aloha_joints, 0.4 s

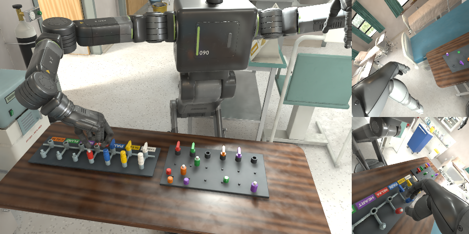R joints 104 71 -109 78 -47 87 83, 417 -414 955, 0 1 -100, -17 99 1, 24, tips 11 27 124, 25 64 125, 7 67 126, -10 42 59, -22 40 54. L joints 120 65 -65 121 95 -107 56, 352 267 1226, 0 0 -100, -100 0 0, 96, tips 15 12 123, 21 -106 124, 4 -106 125, -13 -107 122, -28 -104 102. Torso joints 284. Base. Camera 1052 -240 1476, -82 8 -57, 9 100 0
[2.098, 1.128, -1.126, 2.106, 1.662, -1.862, 0.976, 1.00, 0.015, 0.012, 0.123, 0.021, -0.106, 0.124, 0.004, -0.106, 0.125, -0.013, -0.107, 0.122, -0.028, -0.104, 0.102, 1.824, 1.234, -1.898, 1.356, -0.824, 1.516, 1.452, 0.25, 0.011, 0.027, 0.124, 0.025, 0.064, 0.125, 0.007, 0.067, 0.126, -0.010, 0.042, 0.059, -0.022, 0.040, 0.054, 0.284, 0.000, 0.000, 0.000]

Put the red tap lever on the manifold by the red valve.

[2.096, 1.129, -1.126, 2.107, 1.661, -1.860, 0.977, 1.00, 0.015, 0.012, 0.123, 0.021, -0.106, 0.124, 0.004, -0.106, 0.125, -0.013, -0.107, 0.122, -0.028, -0.104, 0.102, 1.821, 0.917, -1.905, 1.408, -0.911, 1.833, 0.924, 0.26, 0.015, 0.027, 0.125, 0.024, 0.066, 0.125, 0.007, 0.067, 0.126, -0.010, 0.041, 0.064, -0.022, 0.040, 0.058, 0.285, 0.000, 0.000, 0.000]
